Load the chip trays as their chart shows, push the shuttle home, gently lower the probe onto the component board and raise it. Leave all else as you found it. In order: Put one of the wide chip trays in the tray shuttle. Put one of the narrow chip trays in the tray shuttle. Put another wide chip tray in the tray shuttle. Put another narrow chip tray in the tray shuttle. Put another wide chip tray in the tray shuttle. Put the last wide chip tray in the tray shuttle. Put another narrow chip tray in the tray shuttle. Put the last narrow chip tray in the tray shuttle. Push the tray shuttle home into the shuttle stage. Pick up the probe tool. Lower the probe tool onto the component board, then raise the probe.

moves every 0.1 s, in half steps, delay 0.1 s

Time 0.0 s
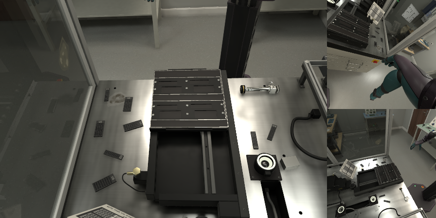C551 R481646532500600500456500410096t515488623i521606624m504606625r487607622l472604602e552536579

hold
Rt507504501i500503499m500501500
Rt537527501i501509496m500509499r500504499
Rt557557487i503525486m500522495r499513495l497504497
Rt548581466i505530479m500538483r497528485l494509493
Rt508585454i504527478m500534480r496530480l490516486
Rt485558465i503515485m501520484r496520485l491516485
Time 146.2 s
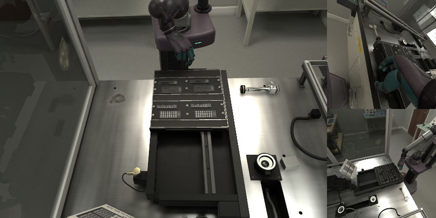C551 R508692473500600500575500434040t515520625i523575626m506575625r490540566l478539559e504574542

hold
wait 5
R497500499
hold
hold
hold
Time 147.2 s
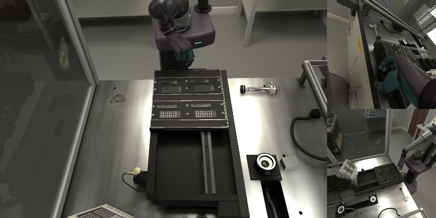C551 R507693473500600500575500434040t515520625i523575626m506575625r490540566l478539559e504574541

R499500485
R499500471
R499500446
R498500429
R496500411
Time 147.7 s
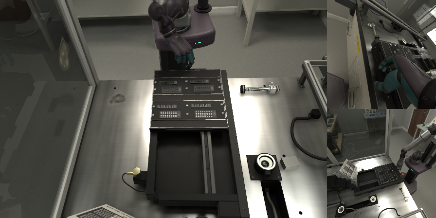C551 R508693468500600500575500434038t515520625i523575626m507572625r490540566l478539559e503573537

R494498394m499504501
R494498386m499505501
R493498384m499506501
R493500384
R495500384m498506501
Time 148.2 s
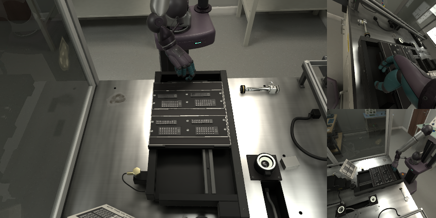C551 R507693449500600501575500434039t515520625i523575626m507572625r490540566l478539559e500573519

R494498386
R495498390
R496498398m499506502
R495498409
R496498423
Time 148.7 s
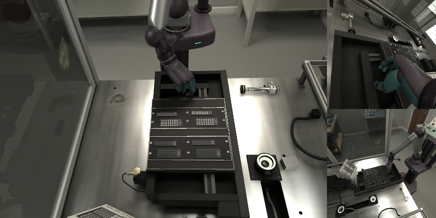C551 R506693428500600500575500434040t515520625i523575626m506574625r490540566l478539559e499576502

R498500435m499505501
R499500452
R499500465
R498498480
R499498490m500504500
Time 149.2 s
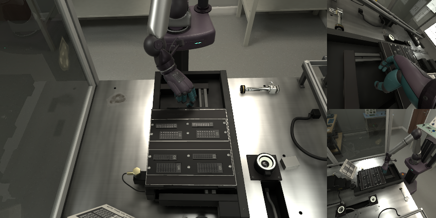C551 R506693417500600500575500434040t515520625i523575626m505575626r490540566l478539559e498579493

hold
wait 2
R499498498m501503501
R498498494
R497498492
R499498490m500503501
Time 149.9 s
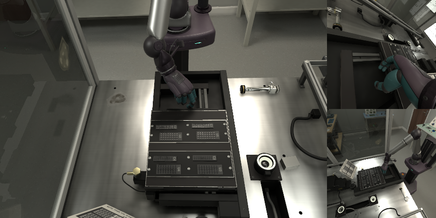C551 R506693416500600500575500434040t515520625i523575626m507575625r490540566l478539559e498580492

R499498490
R499498490m499503500
R497498492m499503500
R497498491
R497498491
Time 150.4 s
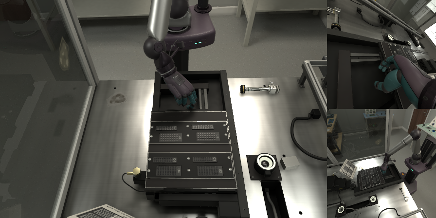C551 R506693414500600500575500434039t515520625i523575626m507573625r490540566l478539559e498581491

R496498489m498505501
R496498489m498506501
R498500501500500500500
R496498501m497508502
R494498502498502501500m497509502
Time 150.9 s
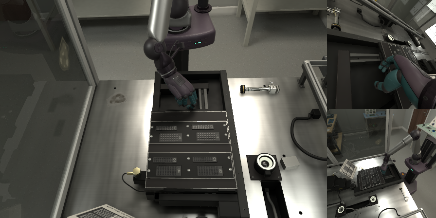C551 R507693414501600501576500435038t515520625i523575626m507571624r490540566l478539559e498581490

Rm497509502
Rm498509502
hold
R497494497m498509502
R502480499500504500500
R513464502
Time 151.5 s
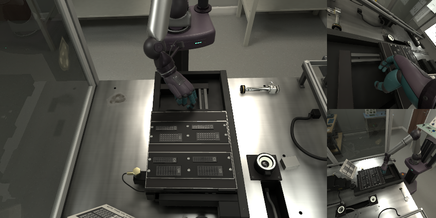C551 R506693414501600500576500435039t515520625i523575626m506573625r490540566l478539559e498581491

R546458512501512497500
R584468531501518497500m501500500
R618478545503530497500m502494499
R637486551503538497500m502494499
R646492553504546494500m501496499
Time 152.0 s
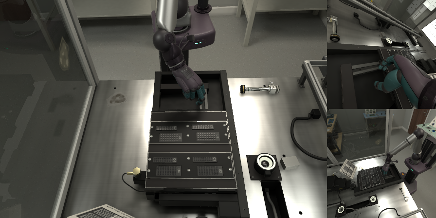C551 R516687417502600501570500428042t515520625i523575626m505579626r490540566l478539559e502577499

R646496553504548492500
R630496550504546492500
R611496543502540493500
R596496536502536493500
R587498532502534493500
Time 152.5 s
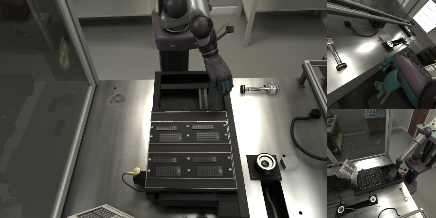C551 R543686427506600503545500411040t515519625i523575626m506575625r490540566l478539559e508575510

R582500530502532493500e563504532
R579502529501530496500e571508536
R577502529501528496500
R584506531500530494500
R598510535500534494500e611530562
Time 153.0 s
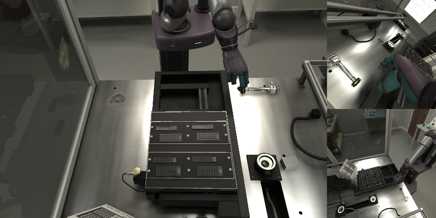C551 R560687432510599503525500403040t515519625i523575626m506575625r490540566l478539559e521575517

R608518540500536494500e626544574
R611528541500534494500e631556577
R599540537498530494500e623564571
R573552530498524494500e603562550
R547558520499518496500e583556527
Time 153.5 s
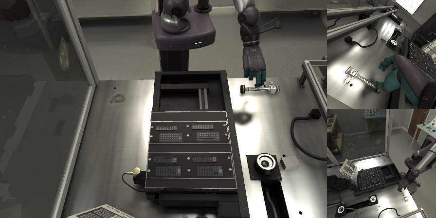C551 R580691439514599501503500400040t515519625i523575626m506575625r490540566l478539559e544584530

R525554511e558542508
R510544505e539530498
R501528502
hold
hold
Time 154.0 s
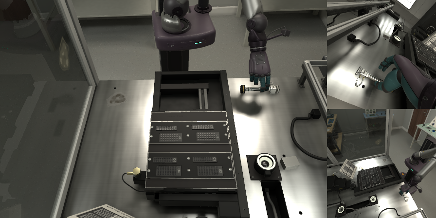C551 R586700442515599499495500400040t515519625i523575626m506575625r490540566l478539559e555592532

hold
hold
R501508504t500506500i500495500m500495500
R505518509
R508526510t500505500i500495500m500495500
R507528508t500503499m500498499
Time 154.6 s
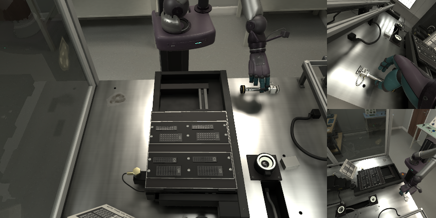C551 R586702442515599499495500400034t515522625i523572626m506572625r490540566l478539559e556593532

R506526504t500507498i500496499m500496499r500500498l501500499
R503522503t500503500i500498500m500499500r500501500l501500500
R501516502t500505499i500497499m500497499r500500499l500500499
R501510502t500497501i500501501m500500501r500500501l500500501
R498506501i500501500
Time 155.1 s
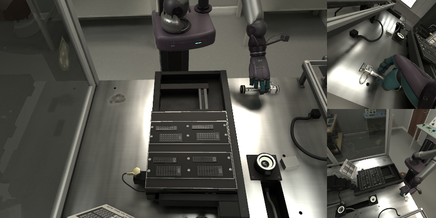C551 R588708443515599499496500400022t515530624i523566625m506567625r490540565l479539559e560595532

hold
hold
hold
Rt500506500i500496501m500494500
hold
Rt500506500i500495500m500494500
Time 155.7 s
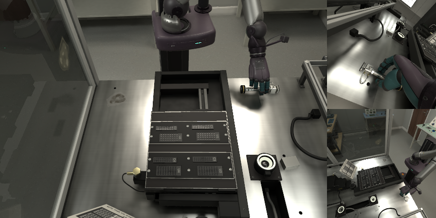C551 R588709443515599499495500400023t515528625i523566626m506566626r490540566l479539559e560596531

Rt500505500i500493500m500494500
Rt500500499i500493499m500494499
Rt500502499i500497499m500498499
Rt501510497i500497498m500496497r500500499l500500499
Rt502519495i499495498m499494497r500500497l500500497
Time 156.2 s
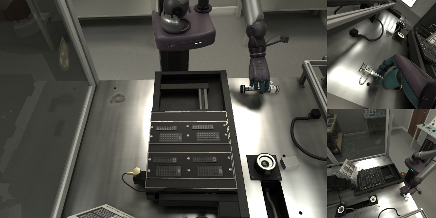C551 R588709443515599499495500400013t515531625i524559626m507559626r490540566l479539559e560596531

Rt502522493i498492497m499491496
Ri498491497r500500497l501501497
Rt502519493m500490495r500500497
Rr500500497l501501498
Rr500500497l500500498
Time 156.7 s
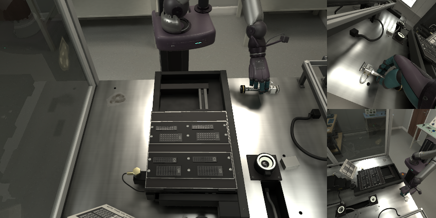C551 R588709443515599499496500400010t515534624i523560625m506560626r490540562l479540555e560596531

hold
Rr500501497l500500498
R498494501
R499490503
R498476501r499501499l500501499
R498458501499502504500
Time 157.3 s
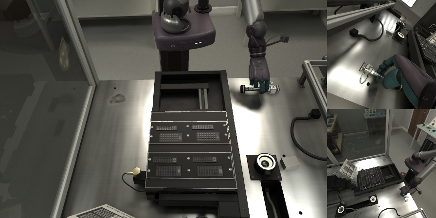C551 R588709443515599499495500400010t515534624i523560625m507560626r491541558l479540552e560596531

R497430497501502510500
R496404495502504518500r500501499l500501499
R489382487502506525500
R480372477502506533500
R467372465502508539500
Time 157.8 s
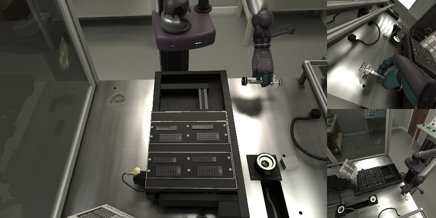C551 R588695442508600500494500400010t515534624i523560625m507560625r490542556l478542551e556593537

R454380450504508543500
R441396435503510547500
R428414423506510551500
R418436411507510554500
R412456405507510554500
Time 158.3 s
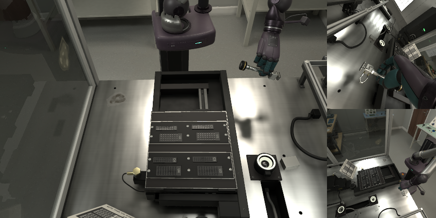C551 R580675434483599502489500401010t516534624i523560625m507560625r490542556l478542551e556592536

R408474402508510556500
R408488400509510558500
R408496400511510558500
R405502399511512558500
R403504399513512557500
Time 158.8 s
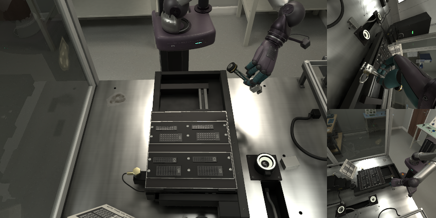C551 R560667413445583510482500402010t516534624i523560625m507560625r490542556l478542551e566603519

R403506399513512557500
R403506399514510554500
R401506398513510553500
R399504399514508550500
R399506399514508548500
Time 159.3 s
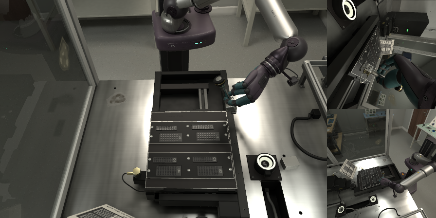C551 R540668394420556522474500403010t516534624i523560625m507560625r490542556l478542551e572620495

R400506402513508544500
R403508404511508540500
R410508412509506535500
R417510420509504528500
R429512433507504521500
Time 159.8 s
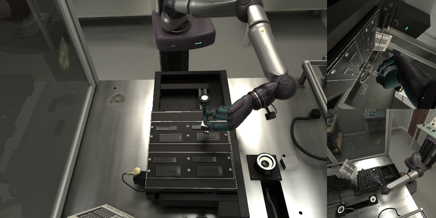C551 R523668376409530530468500405010t516534624i523560625m507559625r490542556l478542551e565637472

R439512444505502515500
R455516460503502509500
R471518476502500506500
R484514489
hold
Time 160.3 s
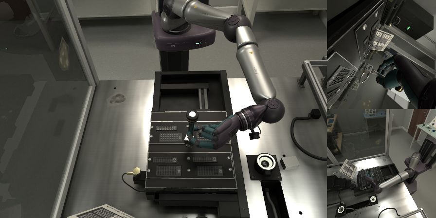C551 R510671363407516534466500406010t516534624i523560625m507559625r490542556l478542551e555647460

hold
Rt500519493m499491497r500501500
hold
hold
hold
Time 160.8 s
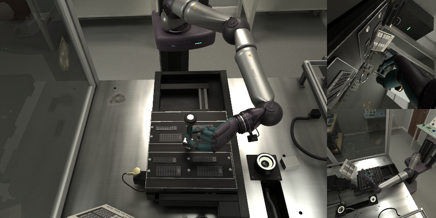C551 R510672363407516533466500406010t516534624i523560625m507560626r490543556l478542551e554648459

hold
R497496505
hold
hold
hold
hold
